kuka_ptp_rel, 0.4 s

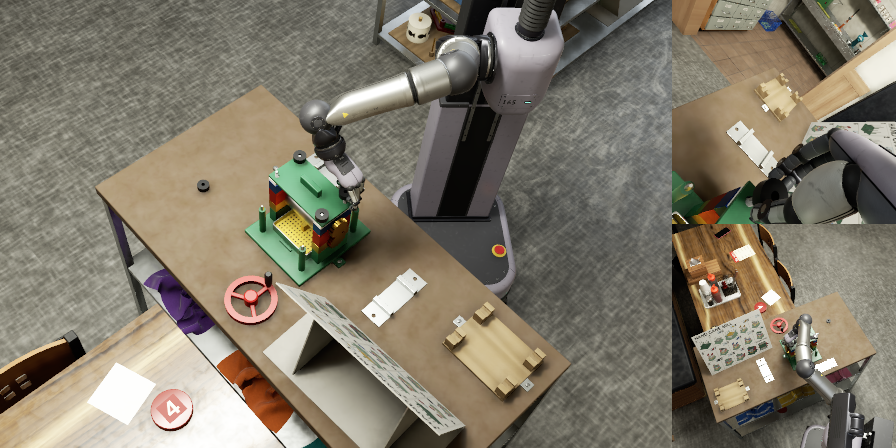R joints 131 8 -72 85 -106 96 56, 409 -429 224, -4 0 -100, 74 67 -3, 21, tips 12 18 107, 17 51 105, 2 52 105, -11 73 102. Torso joints 764. Base. Camera 1411 -588 1646, -54 7 -84, 5 100 6

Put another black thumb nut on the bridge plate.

PTP_REL {A1 -0.22, A2 0.32, A3 0.44, A4 0.55, A5 0.41, A6 -0.33, A7 -0.71}
GRIP(6.4)
